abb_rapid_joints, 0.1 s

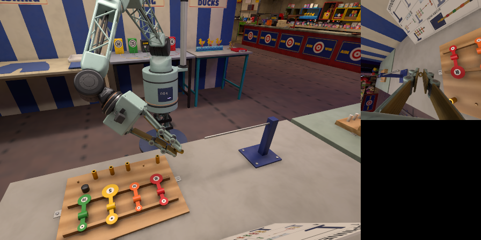R joints 29 56 80 64 62 -52, 976 -224 131, 43 67 -61, -12 -62 -77, 15. Torso joints 143. Camera 1449 -385 547, -80 31 -52, 36 93 1
MoveAbsJ [29.4,55.6,80.4,63.9,62.3,-51.8], vmax, fine, tool0;
g_MoveTo 14.8;
Set_torso [143.4];

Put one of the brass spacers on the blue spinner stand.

MoveAbsJ [31.8,62.3,75.0,73.7,78.1,-50.5], vmax, fine, tool0;
g_MoveTo 0.2;
